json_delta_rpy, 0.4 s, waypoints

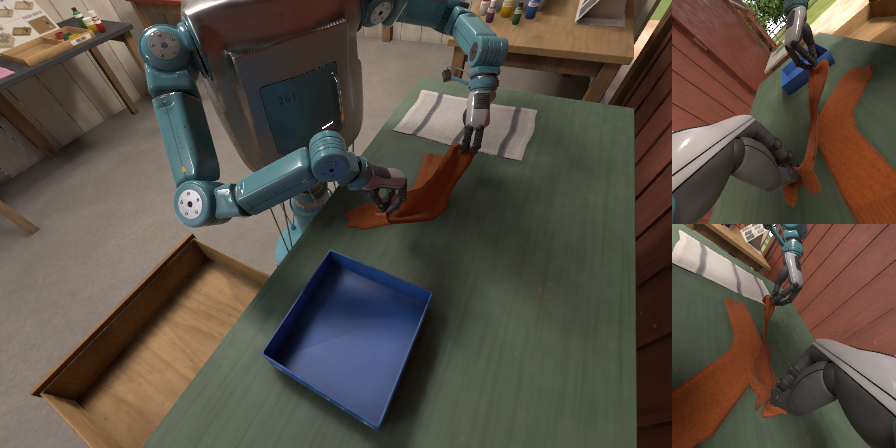R 433 46 906, 2 8 -100, 29 95 8, 0, tips 13 37 124, 19 43 123, 5 47 125. L 387 325 907, 6 -5 -100, -77 63 -8, 0, tips 14 -36 125, 24 -47 125, 3 -48 126. Base. Camera 818 -243 1437, -59 24 -77, 48 87 -10

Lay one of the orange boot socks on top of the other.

{"right": {"position": {"x": -49.6, "y": -8.2, "z": -34.7}, "rotation": {"roll": 0.2, "pitch": -0.2, "yaw": -0.9}, "thumb": {"thumb_x": 3.7, "thumb_y": 17.7, "thumb_z": -6.2}, "index": {"index_x": -0.2, "index_y": -6.4, "index_z": -3.0}, "middle": {"middle_x": 0.1, "middle_y": -5.1, "middle_z": -2.8}}, "left": {"position": {"x": -46.7, "y": -7.9, "z": -35.5}, "rotation": {"roll": 0.3, "pitch": 0.4, "yaw": -0.5}, "thumb": {"thumb_x": 2.4, "thumb_y": -18.8, "thumb_z": -7.0}, "index": {"index_x": -5.0, "index_y": 9.3, "index_z": -4.2}, "middle": {"middle_x": 1.2, "middle_y": 6.0, "middle_z": -3.1}}}
